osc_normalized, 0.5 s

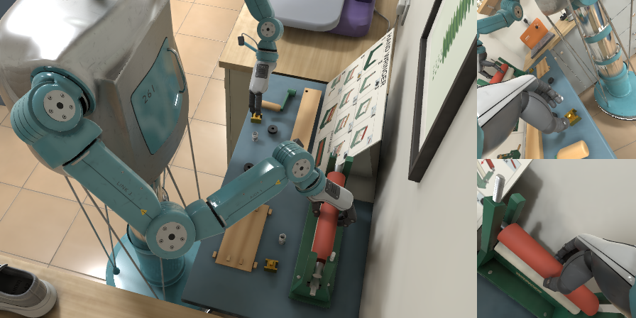R 545 -76 160, -2 0 -100, 100 4 -2, 37, tips 14 20 124, 19 72 125, 3 72 125. L 271 296 70, 0 -3 -100, -10 99 -3, 35, tips 15 -22 124, 21 -71 125, 4 -72 125. Base. Camera 506 -688 1145, -17 57 -80, 96 29 0

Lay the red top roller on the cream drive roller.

[0.004, 0.000, -0.001, 0.000, 0.000, 0.000, 0.09, -0.006, -0.235, 0.077, -0.005, 0.175, 0.046, -0.001, 0.100, 0.027, -0.005, -0.018, -0.263, -0.001, 0.003, 0.013, 0.27, 0.000, 0.000, 0.000, 0.000, 0.000, 0.000, 0.000, 0.000, 0.000, 0.000, 0.000, 0.000]
